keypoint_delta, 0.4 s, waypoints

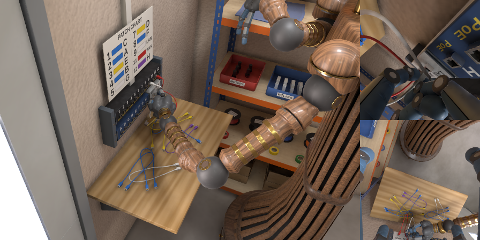R 384 662 1340, 13 97 -21, -71 -5 -70, 195, tips 0 -110 179, 109 0 179, 0 109 179, -109 0 179. L -56 1039 1354, -20 20 96, -98 -7 -18, 0, tips 0 -21 145, 13 0 180, 0 24 105, -13 -1 179. Base. Camera 1254, 3 66 75, 100 -5 0

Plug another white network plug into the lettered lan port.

R500500500500500500499500500t500500500i500500500m500500500r500500500 L490501498511498503511499501t500495494i484501491m500502507r515501492 B500500500
